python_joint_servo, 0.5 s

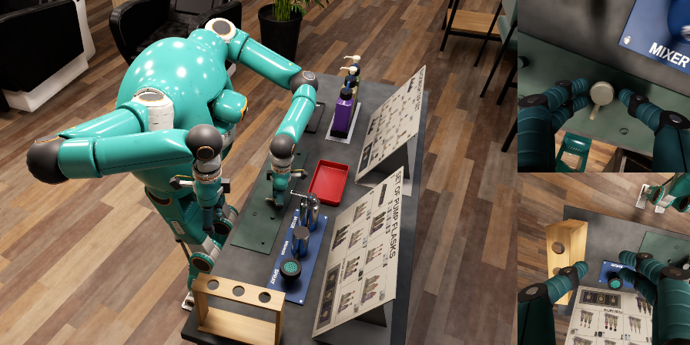R joints 99 121 -78 126 -67 94 102, 269 -434 1092, 0 0 -100, -26 97 0, 36, tips 0 -27 145, 12 26 147, -12 26 147. L joints 81 14 -77 92 -107 89 21, 339 -85 831, -2 3 -100, 30 -95 -4, 35, tips 0 27 145, 12 -25 147, -12 -26 147. Torso joints 483. Base. Camera 572 -1028 1866, -22 69 -69, 95 31 0
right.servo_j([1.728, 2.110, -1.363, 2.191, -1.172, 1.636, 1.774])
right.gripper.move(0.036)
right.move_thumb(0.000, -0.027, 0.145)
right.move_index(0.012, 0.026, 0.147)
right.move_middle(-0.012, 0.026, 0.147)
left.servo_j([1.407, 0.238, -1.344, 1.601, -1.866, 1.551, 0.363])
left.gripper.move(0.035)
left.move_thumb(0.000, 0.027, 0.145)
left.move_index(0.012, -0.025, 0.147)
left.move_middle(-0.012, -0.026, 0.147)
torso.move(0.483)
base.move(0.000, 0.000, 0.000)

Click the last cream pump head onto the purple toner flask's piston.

right.move_index(0.012, 0.026, 0.146)
left.servo_j([1.407, 0.237, -1.343, 1.601, -1.867, 1.551, 0.371])
left.gripper.move(0.009)
left.move_thumb(0.000, 0.019, 0.145)
left.move_index(0.012, -0.015, 0.147)
left.move_middle(-0.012, -0.016, 0.147)
